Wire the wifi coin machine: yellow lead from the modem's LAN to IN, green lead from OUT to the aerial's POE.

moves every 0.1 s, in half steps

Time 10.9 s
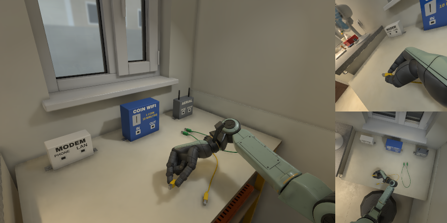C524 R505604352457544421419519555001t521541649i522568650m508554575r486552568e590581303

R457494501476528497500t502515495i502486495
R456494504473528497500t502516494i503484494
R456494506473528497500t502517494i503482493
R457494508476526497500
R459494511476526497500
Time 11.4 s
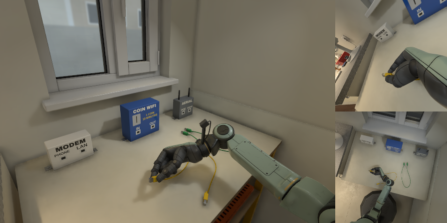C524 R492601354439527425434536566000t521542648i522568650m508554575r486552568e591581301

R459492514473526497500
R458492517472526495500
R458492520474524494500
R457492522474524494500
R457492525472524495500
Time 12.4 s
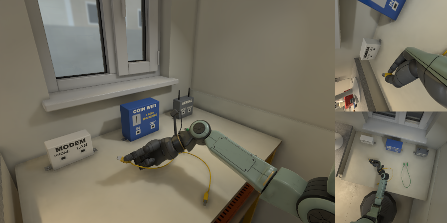C524 R467596367413502451470577556000t521542648i522568650m508554575r486552568e584580309

R459496526472522491500
R460498523473522492500
R460500523473522492500t500518494
R460504520472522491500
R462506519473524489500
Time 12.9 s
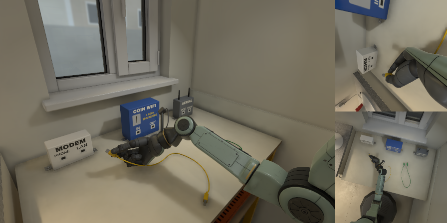C524 R455596375404499470487592537000t520542648i522568650m508554575r486552568e576579316

R461508517474524491500
R460512516474522491500
R459512514473522489500t502516495i503484494
R459516514473524489500t502517494i503482493
R459518511473524489500
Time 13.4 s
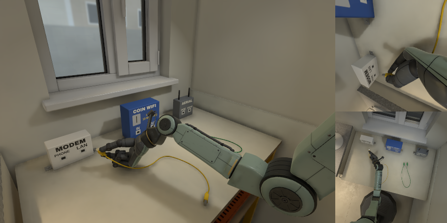C524 R443600380400502492501599514000t519542648i522568650m508554575r486552568e567576321

R457518508473524489500t502516495i503484494
R457518508474524491500t502517494i503482493
R457518508476522490500
R460518506479520490500
R466514507483516493500
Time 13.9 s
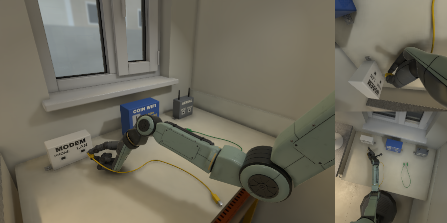C524 R431606383401511512510599490000t519542648i522568650m508554575r486552568e556571325

R474512508489512495500
R483508507493506497500
R492504506
Rt502515496i503485495
Rt501509498i502490497
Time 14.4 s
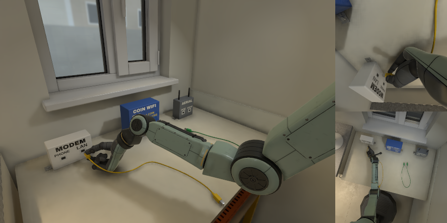C524 R428607385402513515511598485000t519542648i522568650m508554575r486552568e551569328

Rt500508498i501492497
Rt501508498i501491497
R498502501
R495502506494500499500
R491502511488500501500
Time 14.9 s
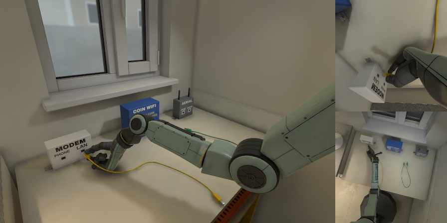C524 R428607385402514515511598483001t519541649i522569650m508554575r486552568e550568329

R486502515487500502500
R486502515490500502500
R489500512t501510497i501490497
R492500510t501509497
R493500507t501509498
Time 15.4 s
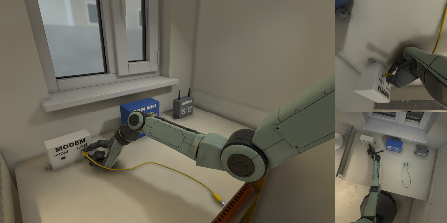C524 R424608389402513514510597476000t519542648i522569650m508554575r486552568e546565333

R493500507
R493498507
R495500506t502510497i502489496
R495500506t502512497i502487496
Rt503514496i503485495
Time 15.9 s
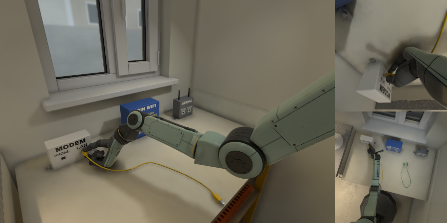C524 R423608390402513514510597476000t518542649i521569651m508554575r486552568e545563334

Rt503515495i503483494
Rt503517494i503481493
Rt504521493i504477491m500500501
R495498503t505529488i506469486
R492498506t505530488i505467485
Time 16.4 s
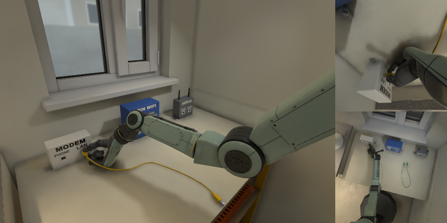C524 R423608390402513514510597476000t517544648i523569651m508554576r486552568e545563335

R488496511
R485494513t506530488m500500499
R480492514500502500500
R477490516
R477490516
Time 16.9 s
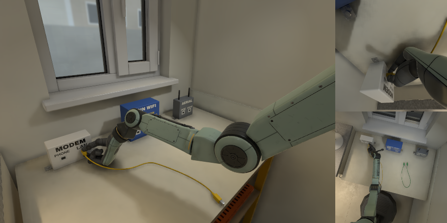C524 R422608392402514514511596475000t515546647i521570651m508554575r486552568e542561336

R480492514
hold
hold
Rt508528488i507465484
R481492511
R482492510
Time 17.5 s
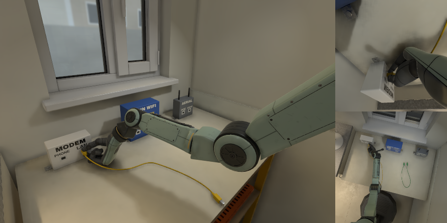C524 R422608392402514514511596475000t514547647i521570651m508554575r486552568e542561337

R491498504
R500502500
R500502500t507520493i505474489m500500502r501499502
Rt506505498i502491496m500499509r501497507
R500500500t505494501i500503499m499500509r500499508
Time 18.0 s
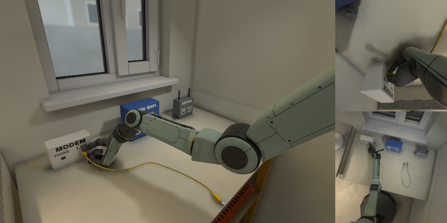C524 R422608392402514515510597476000t515545648i521570651m509553579r487550571e543562336

Rt505493501i500504499m499499510r500499507
Rt504493501i499504499r500499506
Rt504494501
Rt504494502m500500502
Rt505494502i500502501m500500501
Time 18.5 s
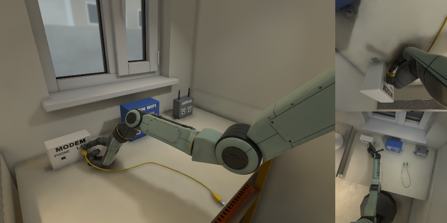C524 R422608392402514514510597476003t518540648i521573649m508552589r487548580e543562336

R507502500500502500500t505493502
R516500499500506500500i499502501
R522500497500508500500t504495501
R525496495500508500500t502496500i499502500
R521490495500508500500t498499500i500502500
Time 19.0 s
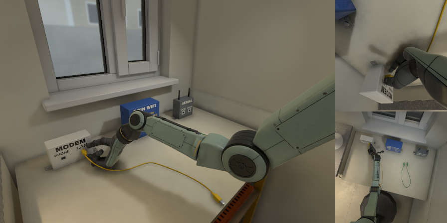C524 R426608391403514519509597476011t523534650i521576651m508552590r487548580e548566333

R517482496500508500500t497501499
R514466495501508502500
R514454495501508502500
R512452496498508501500
R510460498498508501500
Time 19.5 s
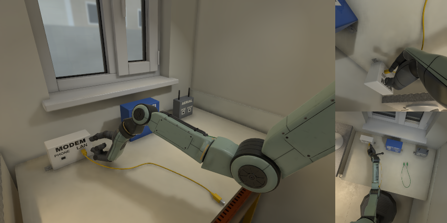C524 R431598390405514527507597475011t520534649i521577651m508552590r487548580e551569329

R504478499
R500492500
hold
hold
R506502498504496499500
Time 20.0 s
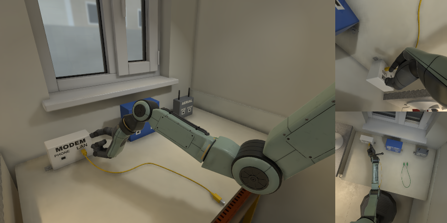C524 R432595390405513529506597475011t520534649i521577651m508552590r487548580e552569328

R512502499509494499500
R520500498513490498500
R528500495518484497500
R536502492523478498500
R538500491526476499500
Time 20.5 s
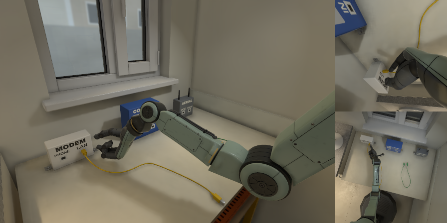C524 R438595389402512518510599490011t520534649i521577651m508552590r487548580e558572326

R539502490528476498500
R539502490528476498500
R540500487528476498500
R540500487528476498500
R538500488528476498500
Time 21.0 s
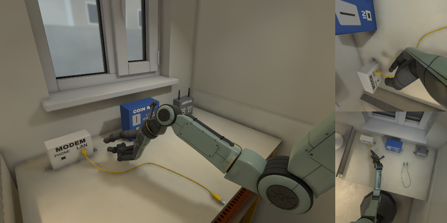C524 R449595385401512498512597520011t520534649i521577651m508552590r487548580e567576321

R537500487528476498500
R536500485528476498500
R536500485528476498500
R534500486528476498500
R532500487528478498500
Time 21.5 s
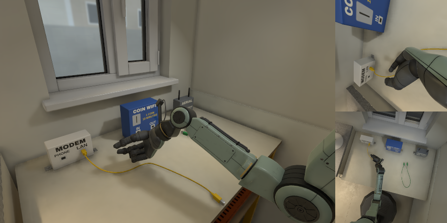C524 R458595380403517481507589545011t520534649i521577651m508552590r487548580e575579316

R532500487528478498500
R534500486528476498500
R534498489529476497500
R532498490529476497500
R532500487528476498500
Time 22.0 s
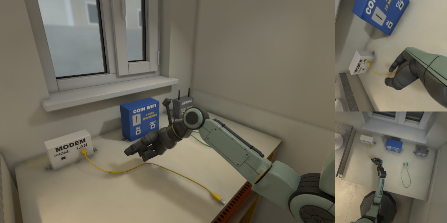C524 R469596376411529464495571570011t520534649i521577651m508552590r487548580e581580311

R532500487528478498500
R532500487528478498500
R534500489528476498500
R534498489529476497500
R534498489529478497500
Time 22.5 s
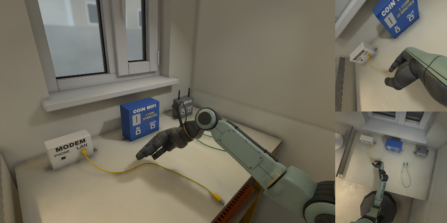C524 R479596372421543455480550584011t520534649i521577651m508552590r487548580e586581307

R534498489528478498500
R534500486528476498500
R535500488529478497500
R537500487529478497500
R537498484528476498500
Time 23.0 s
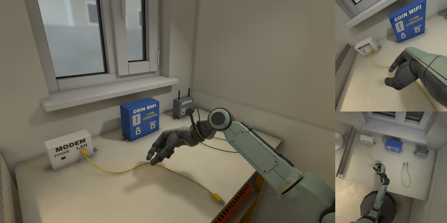C524 R489597368433558454462526589011t520534649i521577651m508552590r487548580e591581301

R536500482528476498500
R536500482529478497500
R538500481529478497500
R537500479528476498500
R537502479528476498500
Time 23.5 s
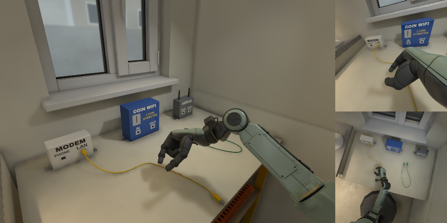C524 R500597363444572459443503582011t520534649i521577651m508552590r487548580e596581293

R536502478528478498500
R536502475529478497500
R536502475528476495500
R535502476527476496500
R528504481520482498500
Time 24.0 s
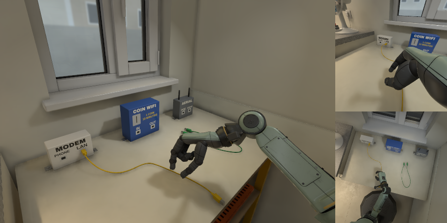C524 R511598357455584470426484566011t520534649i521577651m508552590r487548580e600579284

R513502491512490499500
hold
hold
hold
hold
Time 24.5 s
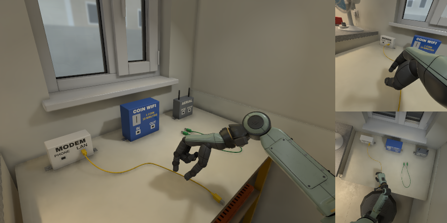C524 R513599356456586473424481561011t520534649i521577651m508552590r487548580e601579282

R502500499502498499500
R505500497505494497500
R509502496508486494500
R511504495514480493500
R514504493519476492500
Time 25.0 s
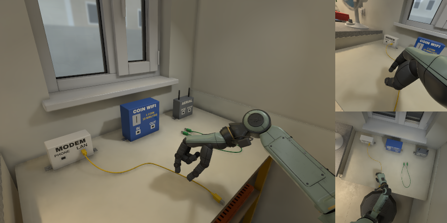C524 R515599355462589475417480552011t520534649i521577651m508552590r487548580e600579284

R516504491519474492500
R519504492518472490500
R519504492519470489500
R519504492520470491500
R518504490519470492500
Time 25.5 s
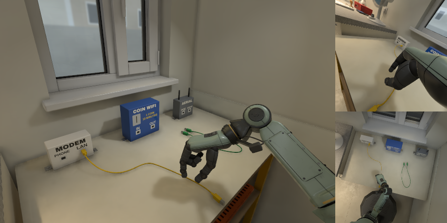C524 R520601353476596485405480524011t520534649i521577651m508552590r487548580e598580286

R518504490517470493500
R518506490517470493500
R520506491518468495500
R520506491518468495500
R519506492518468495500
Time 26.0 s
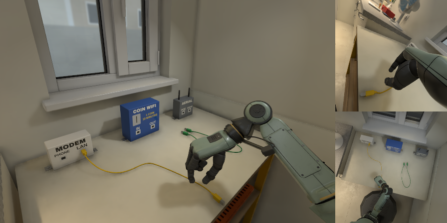C524 R526602351484599496402484492011t520534649i521577651m508552590r487548580e597580287

R519504492517468496500
R520504491517468496500
R520506491517468496500
R520508491515468497500
R520506491515468497500
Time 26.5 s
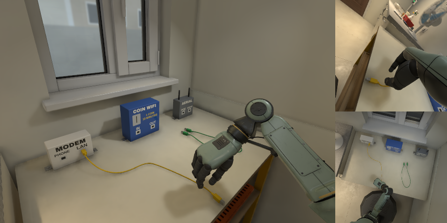C524 R532604349486599509409491460011t520534649i521577651m508552590r487548580e597580288

R520506491513468498500
R520506491513468498500
R519506492512470499500
R515504494510474500500
R512504496507482500500
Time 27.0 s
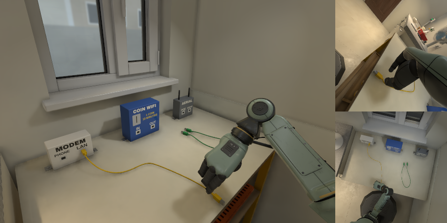C524 R537605347483597517425498434011t520534649i521577651m508552590r487548580e597580287

R508502497504490499500
R503500498502496499500
hold
hold
R503506498
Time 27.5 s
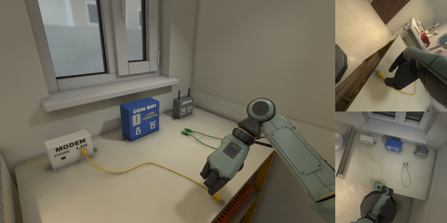C524 R538606347482597518428500431011t520534649i521577651m508552590r487548580e597580287

R507512495
R508518494
R508522494
R506524498501500502500
R503522501
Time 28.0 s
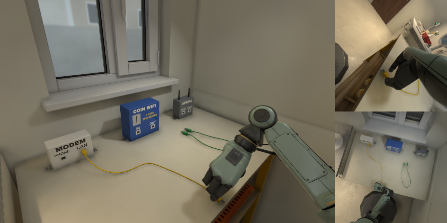C524 R540611346482597518428499431011t520534649i521577651m508552590r487548580e598579283

R502518499
R500512500
hold
hold
Rt499501500i500497500
Rt500505500i501494500
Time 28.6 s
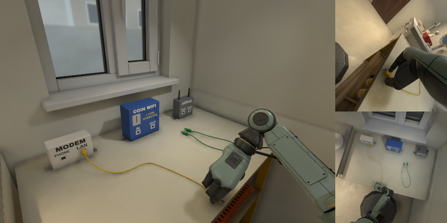C524 R540613346481597518428499431011t520534649i521577651m508552590r487548580e598579282

Ri501493500
Rt500504500i501493499
Rt500504500i501493499
Ri500494500
Rt500503499i500496499m500500499
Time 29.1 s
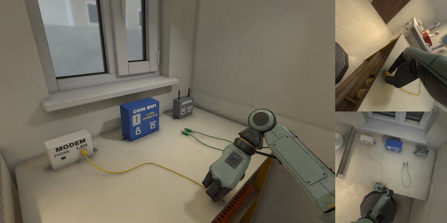C524 R540613346481597518428499431002t520539649i521568651m508552590r487548580e598579282

Rt501510497i502490496m500500497r500500497
Rt502517494i503485493m500500496r500500496
Rt502517494i503484493m500500496
Rt502518495i502483494m500500496r500500497
R500498500t503517495m500500496r500500497
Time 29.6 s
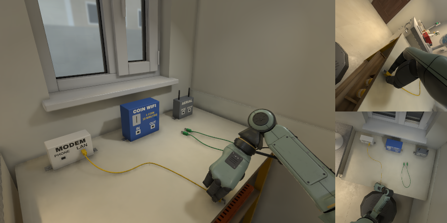C524 R540613346482597519428499431000t518541648i522567650m508552584r487549575e598579282

R500494500i503483494m500500496r500500497
R500488500m500500496r500501497
R500484500m500500496r500501497
R500484500
R500488500m500501497r500501497
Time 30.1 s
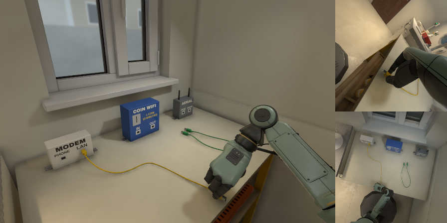C524 R540610346482597519428500431000t519541648i522567650m508553578r487550570e598579283

hold
R498498501
Rr500502499
hold
hold
R492496506501508497500
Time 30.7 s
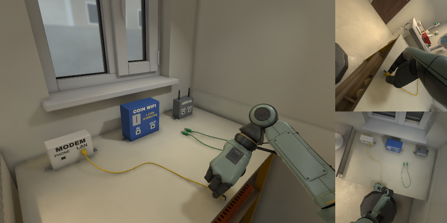C524 R540610346482597519428499431000t519541648i522567650m508554576r487552568e598579284

R482492513501518497500
R472490519501526497500
R464488522501532497500
R461488525501536497500t505517494
R462488526501538497500
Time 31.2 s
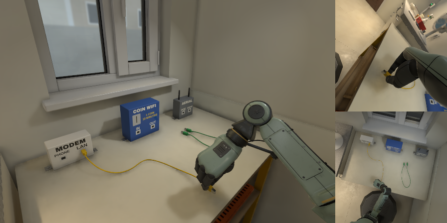C524 R532607351491597522412503452000t519541648i522567650m508554576r487552568e599580287

R463490528502538499500
R466494528502536499500
R469498529500536500500
R470498531500538500500
R471500532503538501500
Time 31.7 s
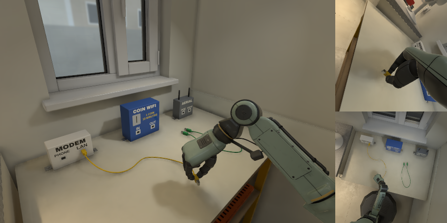C524 R523606359501597523401505486000t520541648i522567650m508554576r487552568e598580291

R471502532503536501500
R473502531503536501500
R473500531503538501500
R473500531503538501500
R476500532504536502500
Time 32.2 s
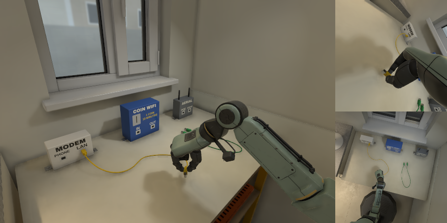C524 R516606368510597522403505522000t520541648i522567650m508554576r487552568e595581297

R479502529502536503500
R478502528501536502500
R479506526503536501500
R481508525504536502500
R482510523504536502500
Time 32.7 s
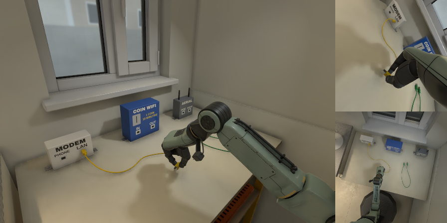C524 R510607376516597519416503554000t520541648i522567650m508554576r487552568e591581301

R482512520504536502500
R487518516504528502500
R491522511504518502500
R493520505501510502500
R498516501t503513496i502487495
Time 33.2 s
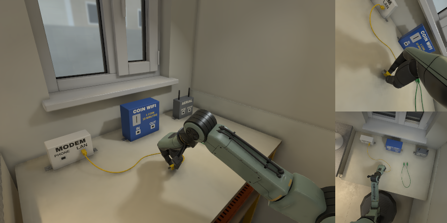C524 R507612380519597517430501572000t520541648i522567650m508554576r487552568e587581304

R500510500t501504499i500496499
Rt500499500i500501500
hold
Ri500501500
Rt501500500i500501500
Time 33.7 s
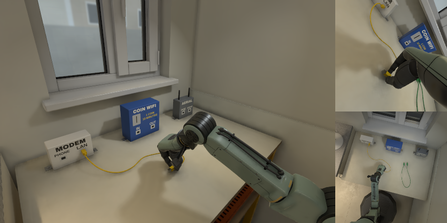C524 R507613380518597517431500572003t519539648i522569650m508554576r487552568e588581303

Rt501497500i500503500
Rt500493500i499510500m500500502r500498503
Rt500493500i498511499m500497505r500497507
Rt500497500i498510499m500499508r500497508
R500498500t500501500i499502500m500500505r500499507
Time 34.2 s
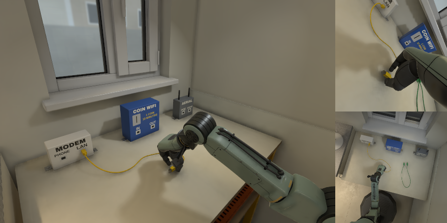C524 R507613380519597517431500572014t520532648i520580649m508551582r487549574e588581303

R500492500t500502500i500498500m500500503r500500505
R499482498i500496500m500500503r500500503
R495468496
R491456494m500500503
R490450490m500500503
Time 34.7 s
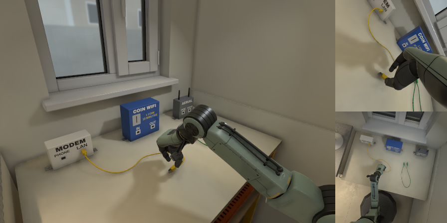C524 R506607379518597518431500572012t520534648i520578650m508552586r487549579e586581305

R490450490
R490456492m500501502
R493466493
R495482496
hold
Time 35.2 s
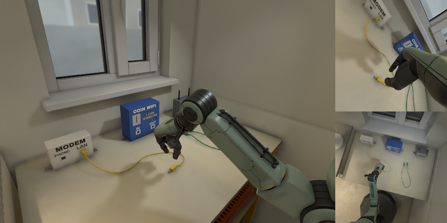C524 R504596377518597518431500572012t520534648i520578650m508552589r487549579e581580307

hold
hold
R504504499498500504500
R510508500496498508500
R518512502490498514500
